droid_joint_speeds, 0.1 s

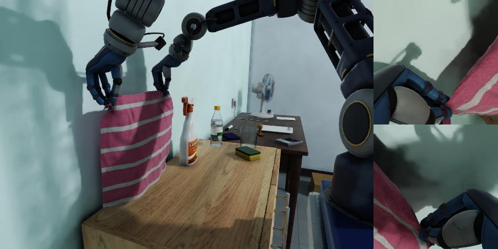R joints 70 40 77 98 127 -40 -160, 734 -273 296, 0 0 -100, 100 3 0, 0, tips 13 32 105, 19 41 105, 4 42 106, -11 38 102. L joints -4 19 22 100 -41 34 53, 725 -34 296, -1 1 -100, -100 -4 1, 0, tips 11 -30 104, 18 -38 104, 4 -39 105, -11 -38 102. Torso joints 531. Camera 348 343 352, 43 -88 -22, -90 -44 0

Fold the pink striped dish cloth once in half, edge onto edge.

[0.00, 0.00, 0.00, 0.00, 0.00, 0.00, 0.00, 1.00, 0.000, 0.000, 0.000, 0.000, 0.000, 0.000, 0.000, 0.000, 0.000, 0.000, 0.000, 0.000, 0.00, 0.00, 0.00, 0.00, 0.00, 0.00, 0.00, 1.00, 0.000, 0.000, 0.000, 0.000, 0.000, 0.000, 0.000, 0.000, 0.000, 0.000, 0.000, 0.000, 0.000]
